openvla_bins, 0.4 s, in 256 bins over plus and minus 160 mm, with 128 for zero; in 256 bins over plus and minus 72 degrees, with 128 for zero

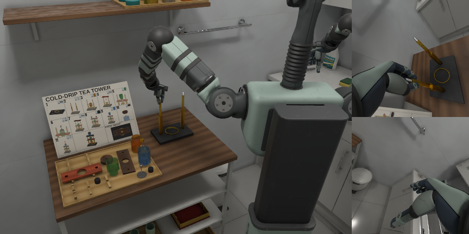R 608 -224 1243, 0 86 52, 1 -52 86, 81, tips 13 -10 103, 18 89 104, 3 90 105, -11 90 102. L -80 -77 1396, -1 86 51, -33 48 -81, 4, tips 13 -32 104, 20 -49 105, 5 -46 103, -8 -36 46. Base. Camera 879, 0 -85 -52

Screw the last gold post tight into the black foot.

128 128 128 128 128 128 255 128 128 128 128 128 128 128 128 128 128 128 128 128 128 129 126 200 171 0 128 125 127 128 130 128 128 129 127 128 128 128 128 128 128
